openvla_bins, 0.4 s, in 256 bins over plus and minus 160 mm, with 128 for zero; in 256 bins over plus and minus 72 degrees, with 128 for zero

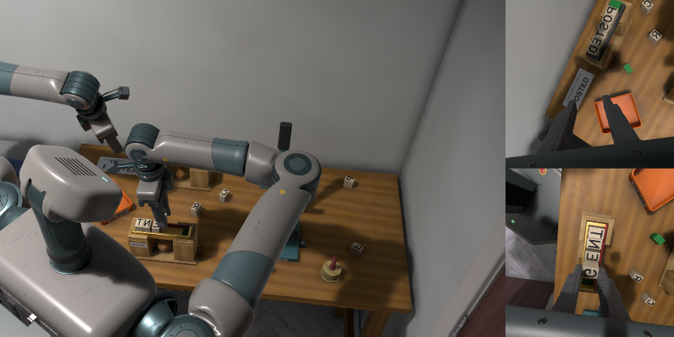R -224 123 1424, 6 69 73, 9 -73 68, 27. L -371 -73 1517, 7 40 91, 48 79 -39, 46. Base. Camera 1290, 5 -68 -73

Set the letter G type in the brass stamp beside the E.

133 131 132 128 128 128 42 128 128 128 128 128 128 92 128 128 128
